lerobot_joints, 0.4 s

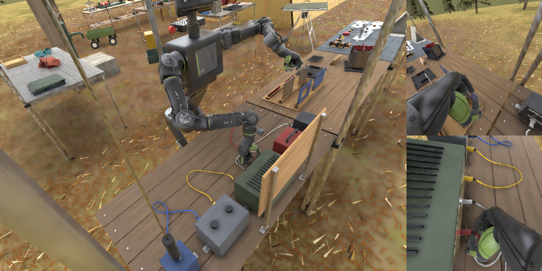R joints 54 27 -67 82 39 -96 169, 557 -187 36, 46 25 -85, -34 -84 -43, 11, tips 18 28 107, 17 65 108, 6 43 74, -10 40 65, -22 39 59. L joints 100 78 -97 132 48 -84 126, 457 336 268, 40 -24 -88, -51 -86 0, 10, tips 17 -29 106, 17 -65 108, 6 -44 74, -10 -40 66, -22 -40 59. Torso joints 443. Base. Camera 924 -806 827, -58 49 -65, 71 69 -11
{"right_j1.pos": 54.2, "right_j2.pos": 27.3, "right_j3.pos": -67.4, "right_j4.pos": 81.6, "right_j5.pos": 39.2, "right_j6.pos": -95.9, "right_j7.pos": 169.4, "right_grip.pos": 11, "right_thumb_x.pos": 17.7, "right_thumb_y.pos": 28.3, "right_thumb_z.pos": 106.8, "right_index_x.pos": 17.5, "right_index_y.pos": 65.3, "right_index_z.pos": 107.8, "right_middle_x.pos": 6.4, "right_middle_y.pos": 43.2, "right_middle_z.pos": 74.3, "right_ring_x.pos": -9.9, "right_ring_y.pos": 40.2, "right_ring_z.pos": 65.1, "right_little_x.pos": -21.5, "right_little_y.pos": 39.2, "right_little_z.pos": 59.3, "left_j1.pos": 99.7, "left_j2.pos": 77.9, "left_j3.pos": -97.4, "left_j4.pos": 132.4, "left_j5.pos": 48.1, "left_j6.pos": -84.4, "left_j7.pos": 125.8, "left_grip.pos": 11, "left_thumb_x.pos": 17.3, "left_thumb_y.pos": -29.0, "left_thumb_z.pos": 106.2, "left_index_x.pos": 17.4, "left_index_y.pos": -65.2, "left_index_z.pos": 108.1, "left_middle_x.pos": 6.0, "left_middle_y.pos": -43.5, "left_middle_z.pos": 73.9, "left_ring_x.pos": -10.0, "left_ring_y.pos": -40.4, "left_ring_z.pos": 66.3, "left_little_x.pos": -21.7, "left_little_y.pos": -39.5, "left_little_z.pos": 59.1, "t1.pos": 442.7, "forward.pos": 0.0, "left.pos": 0.0, "turn_left.pos": 0.0}

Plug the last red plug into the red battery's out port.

{"right_j1.pos": 54.1, "right_j2.pos": 28.3, "right_j3.pos": -66.8, "right_j4.pos": 84.7, "right_j5.pos": 39.6, "right_j6.pos": -97.8, "right_j7.pos": 170.3, "right_grip.pos": 10, "right_thumb_x.pos": 17.7, "right_thumb_y.pos": 29.4, "right_thumb_z.pos": 106.3, "right_index_x.pos": 17.5, "right_index_y.pos": 64.3, "right_index_z.pos": 107.8, "right_middle_x.pos": 6.4, "right_middle_y.pos": 43.1, "right_middle_z.pos": 74.7, "right_ring_x.pos": -9.9, "right_ring_y.pos": 40.2, "right_ring_z.pos": 65.8, "right_little_x.pos": -21.4, "right_little_y.pos": 39.2, "right_little_z.pos": 59.8, "left_j1.pos": 99.7, "left_j2.pos": 77.9, "left_j3.pos": -97.4, "left_j4.pos": 132.5, "left_j5.pos": 48.1, "left_j6.pos": -84.4, "left_j7.pos": 125.8, "left_grip.pos": 11, "left_thumb_x.pos": 17.3, "left_thumb_y.pos": -28.3, "left_thumb_z.pos": 106.9, "left_index_x.pos": 17.1, "left_index_y.pos": -64.9, "left_index_z.pos": 107.7, "left_middle_x.pos": 5.7, "left_middle_y.pos": -43.6, "left_middle_z.pos": 74.7, "left_ring_x.pos": -10.0, "left_ring_y.pos": -40.4, "left_ring_z.pos": 66.4, "left_little_x.pos": -21.2, "left_little_y.pos": -39.4, "left_little_z.pos": 58.3, "t1.pos": 442.7, "forward.pos": 0.1, "left.pos": 0.0, "turn_left.pos": 0.0}
